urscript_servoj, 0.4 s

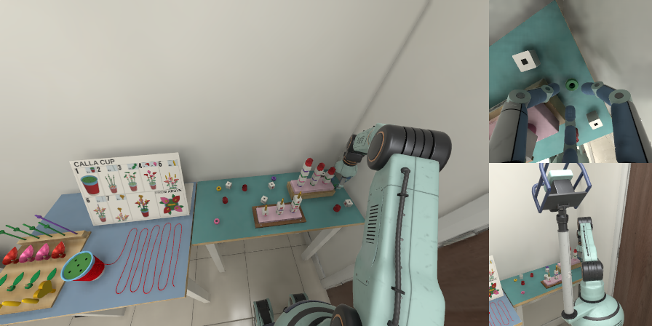R joints 32 50 74 1 48 117, 499 -349 849, 0 -7 -100, -86 -50 4, 40, tips 0 -28 147, 25 14 146, -25 14 147. Torso joints 272. Base. Camera 52 199 1523, 69 -9 -72, -13 -99 0
servoj([0.5642, 0.8644, 1.2865, 0.0204, 0.8344, 2.0398])
rq_move(182)
set_thumb([0.000, -0.028, 0.147])
set_index([0.025, 0.014, 0.146])
set_middle([-0.025, 0.014, 0.147])
set_torso([0.272])
set_base([0.000, 0.000, 0.0000])

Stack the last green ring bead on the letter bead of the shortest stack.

servoj([0.5595, 0.9160, 1.2765, 0.0113, 0.7889, 2.0501])
set_middle([-0.024, 0.014, 0.147])
set_base([0.000, 0.000, -0.0001])
